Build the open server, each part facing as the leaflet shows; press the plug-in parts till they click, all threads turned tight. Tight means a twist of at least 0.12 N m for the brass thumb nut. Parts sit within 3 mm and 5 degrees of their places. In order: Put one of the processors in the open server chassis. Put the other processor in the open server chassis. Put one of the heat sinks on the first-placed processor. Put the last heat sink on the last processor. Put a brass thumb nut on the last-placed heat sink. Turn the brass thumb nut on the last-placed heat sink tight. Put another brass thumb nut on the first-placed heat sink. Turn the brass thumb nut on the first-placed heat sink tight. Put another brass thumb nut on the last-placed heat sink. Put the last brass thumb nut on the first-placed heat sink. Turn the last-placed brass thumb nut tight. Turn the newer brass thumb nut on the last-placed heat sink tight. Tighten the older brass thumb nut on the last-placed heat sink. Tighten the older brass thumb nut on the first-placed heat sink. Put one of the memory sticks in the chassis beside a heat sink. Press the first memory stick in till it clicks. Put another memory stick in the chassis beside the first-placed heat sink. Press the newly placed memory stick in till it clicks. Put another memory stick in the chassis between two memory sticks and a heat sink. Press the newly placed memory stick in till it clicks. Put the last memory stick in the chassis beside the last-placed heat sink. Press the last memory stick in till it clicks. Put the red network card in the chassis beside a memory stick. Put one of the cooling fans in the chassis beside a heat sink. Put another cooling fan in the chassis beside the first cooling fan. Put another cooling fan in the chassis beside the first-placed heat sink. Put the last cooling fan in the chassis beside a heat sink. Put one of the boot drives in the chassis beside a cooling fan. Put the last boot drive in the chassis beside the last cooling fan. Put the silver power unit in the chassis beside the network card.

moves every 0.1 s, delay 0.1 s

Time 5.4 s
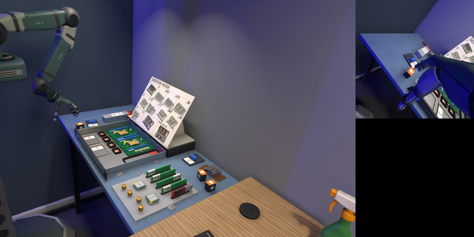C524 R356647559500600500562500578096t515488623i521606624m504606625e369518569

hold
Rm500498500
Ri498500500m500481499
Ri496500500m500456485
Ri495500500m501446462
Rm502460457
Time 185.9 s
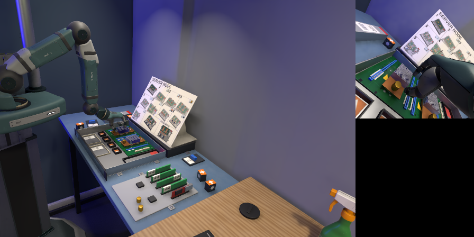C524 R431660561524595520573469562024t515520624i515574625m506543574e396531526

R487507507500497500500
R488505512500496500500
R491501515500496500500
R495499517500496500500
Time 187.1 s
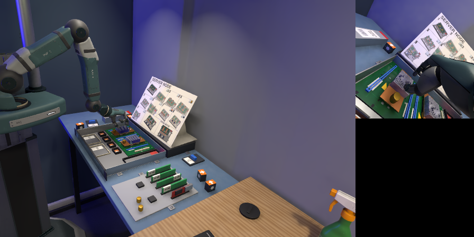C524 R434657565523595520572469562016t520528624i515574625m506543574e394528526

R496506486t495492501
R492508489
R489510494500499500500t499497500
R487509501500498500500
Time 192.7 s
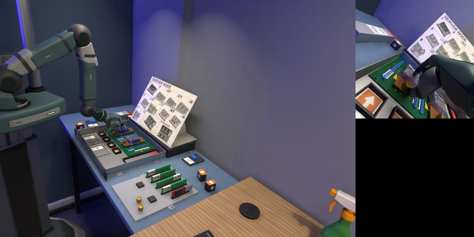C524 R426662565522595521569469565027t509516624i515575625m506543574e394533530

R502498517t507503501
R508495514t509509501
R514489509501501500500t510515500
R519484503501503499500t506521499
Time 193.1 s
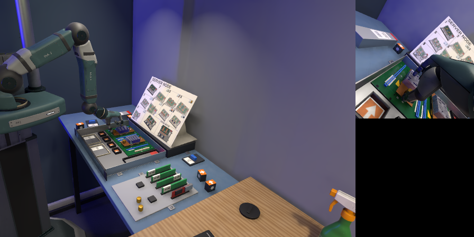C524 R427660569521596520569471567041t518503625i515575625m506543574e393531530

R520484497502504499500t501526499
R518487492501504499500t496529498
R511494492t489518498
Rt494498500
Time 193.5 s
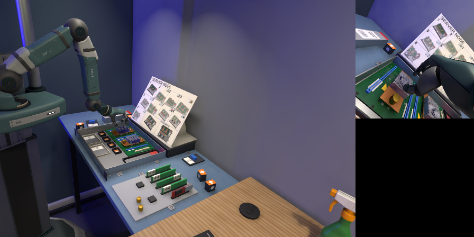C524 R434655566523595520572469563015t520529623i515575625m506543574e393527526

R500499500t495491501
hold
hold
hold
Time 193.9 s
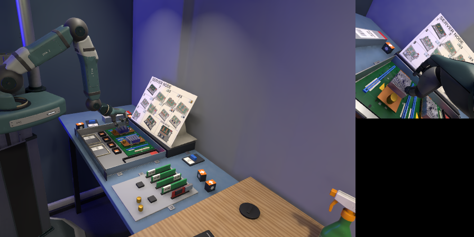C524 R434655567523595520571469563023t515521624i515575625m506543574e393527526

Rt500499500
hold
hold
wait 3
R500504493500501500500
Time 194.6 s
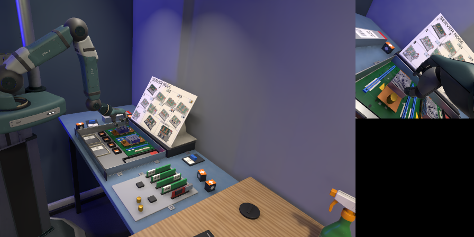C524 R434655567523595520571469563024t515520624i515575625m506543574e393527526

R499508487500502500500
R496511486501502500500
R493511489
R489511494500499500500
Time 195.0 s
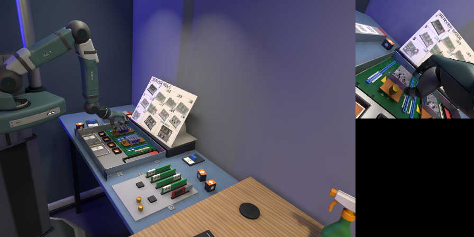C524 R432659562524595520573469561024t515520624i515575625m506543574e396530526

R487510501500498500500
R486508507500496500500
R488505512500496500500
R491501515500496500500
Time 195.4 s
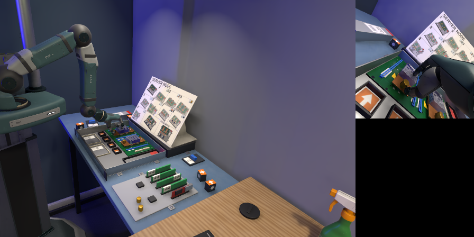C524 R427663564523595521570469564025t512519624i515575625m506543574e395533529

R495500517500496501500
R501498517t508502501
R507495514t512507501
R513489509501501500500t516513501
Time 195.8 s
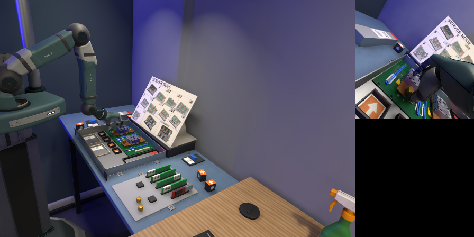C524 R426662568521595521568470567039t505505623i515575625m506543574e393532531

R518483504501503499500t517520500
R520483498502504499500t515527500
R520486493502505499500t511534498
R515496489501504499500t506537497
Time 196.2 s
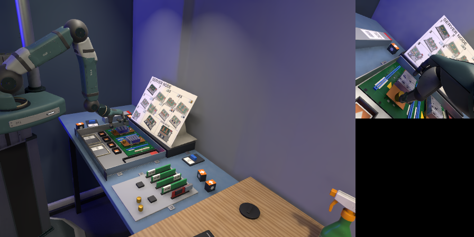C524 R432656567523595521571469563029t522515625i515575625m506543574e393528526

R506506486500503500500t498514498
R497509485500502500500t493494501
R492511487t492488502
R489512494
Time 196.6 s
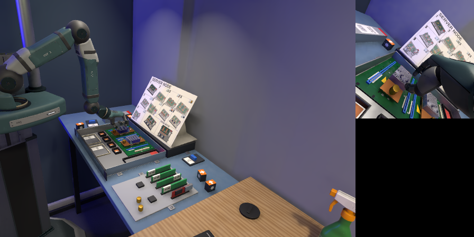C524 R432659561524595520573469561020t517524624i515575625m506543574e396530526

R488510501500498500500
R487507507500497500500
R488504511500496500500t500499500
R491501515500496500500
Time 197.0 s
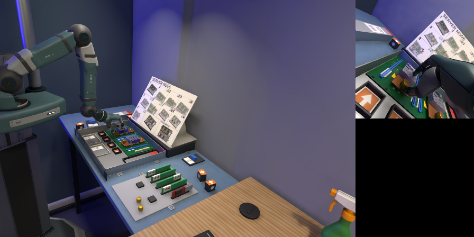C524 R427662564523595521570469564025t513519624i515575625m506543574e395533529

R494500518500496500500
R501498517t508502501
R506495514t514506501
R512489509501502500500t519511501
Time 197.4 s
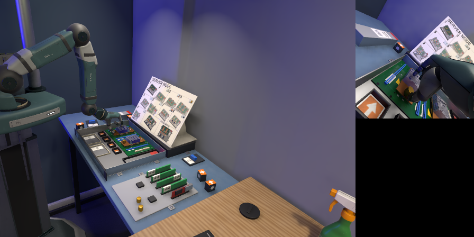C524 R427661569522595521568470567039t501505623i515575625m506543574e393532531

R517483504501503500500t523517501
R518482497501504500500t524524500
R518485492502505499500t522531499
R513496488501505500500t518531497
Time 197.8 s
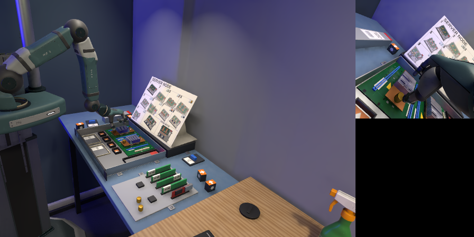C524 R432656567523595521570469564027t520517625i515575625m506543574e393528527

R506506484500504501500t501510499
R499510483500503500500t491494501
R493511486t489490502
R489511494500499500500t493492501
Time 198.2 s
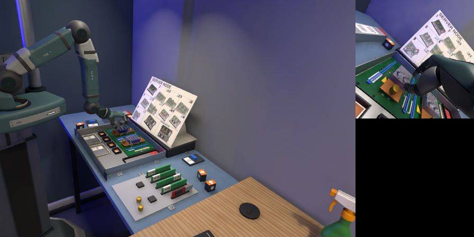C524 R432659561524595520573469561021t518523624i515575625m506543574e396530526

R487510501500498500500
R487508507500497500500
R488505512500496500500
R491501515500496500500
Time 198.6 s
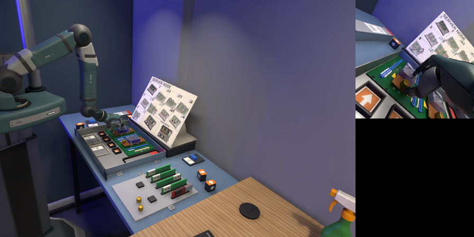C524 R427663564523595521570469564025t513519624i515575625m506543574e395533529

R494500517500496500500
R501498517t508503500
R507495514t513506501
R513489509501502500500t517512501
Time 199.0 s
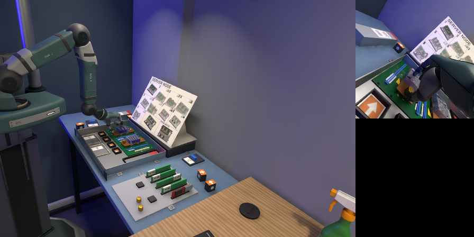C524 R427662568522595521568470567038t502506623i515575625m506543574e393532531

R517483504501503500500t520519501
R519482498501504500500t520526500
R518485493502505499500t518532499
R513496488501505500500t514533497
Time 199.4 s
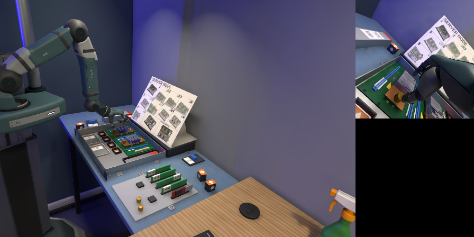C524 R432656567523595520570469564029t520515625i515575625m506543574e393528527

R506506485500504500500t502514498
R499510484t492495501
R493511487t491489502
R489511494500500500500
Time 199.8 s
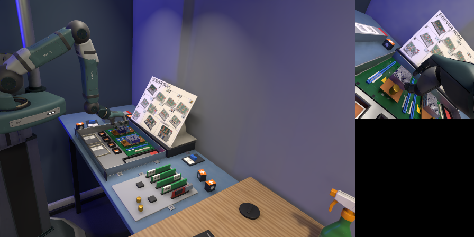C524 R431660561524595520573469561021t517523624i515575625m506543574e396530526

R487510501500498500500t497495500
R487507507500497500500
R488504511500496500500
R491502515500496500500
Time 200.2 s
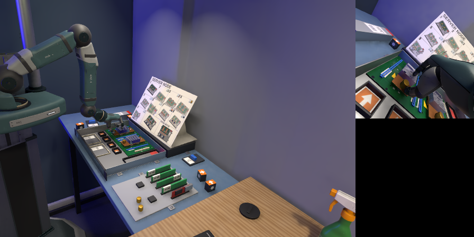C524 R427662564523595521570469564025t513519624i515575625m506543574e395533529

R494500518500496500500
R501498516t508503501
R507495514t513507501
R513489509501502500500t517513501
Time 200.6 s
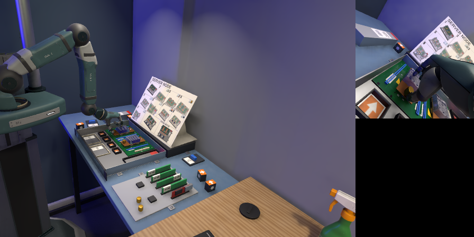C524 R427661569522595520568470567040t503504623i515575625m506543574e393532531

R517483504502503500500t519519501
R519483498502504500500t519526500
R518485494501505499500t517533499
R513492495t513534497
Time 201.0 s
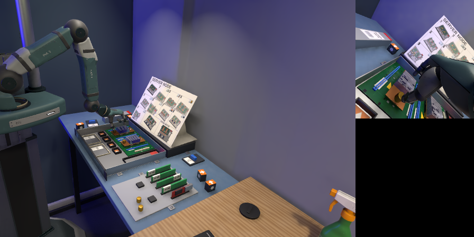C524 R432656567523595520571469564032t519512625i515575625m506543574e393528527

R508498498t503518498
Rt493495501
Rt491489502
Rt493490501
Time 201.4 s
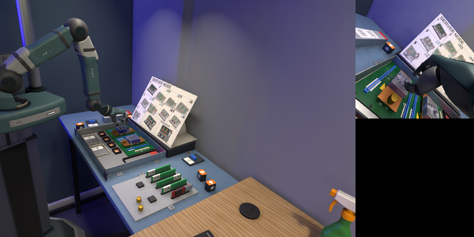C524 R434656567523595520571469563021t517523624i515575625m506543574e393527526

Rt497495500
hold
hold
hold
R503492491499502500500t499505500i500495500
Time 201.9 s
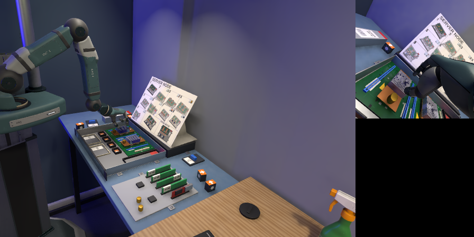C524 R434656567523595520571469563024t515520624i515575625m506543574e393527526

R508486480498503499500
R514489467497505499500t500505500i500495500
R519497457495507499500t501504499i501496499
R522500453494507498500t501514497i502486497m500501498
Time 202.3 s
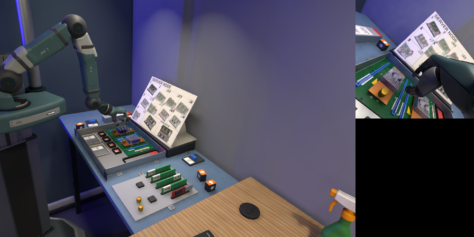C524 R439652554526596514575471559016t515525624i515569625m506543574e395522518

R523500452494508498500t500504499i500495499m500501500
R522500451494508499500t501511497i501489497m500500498
R522500450494508499500t500493502i499507502m500500502
R522500450494508499500
